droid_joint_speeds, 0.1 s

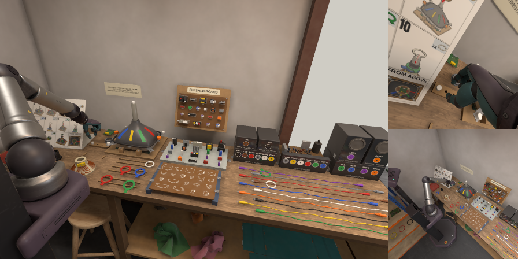R joints -54 60 -37 86 27 13 22, 618 253 78, -1 0 -100, 99 -10 -1, 14, tips 15 26 124, 15 68 125, 7 44 74, -10 40 66, -22 40 59. Torso joints 683. Base. Camera -330 -552 708, 87 16 -46, 20 -98 3

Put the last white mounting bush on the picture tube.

[-0.02, 0.03, -0.03, -0.04, 0.01, 0.06, 0.06, 0.84, 0.000, 0.000, 0.000, 0.000, 0.000, 0.000, 0.000, 0.000, 0.000, 0.000, 0.000, 0.000, 0.000, 0.000, 0.000, 0.000, 0.000, 0.000, 0.00]
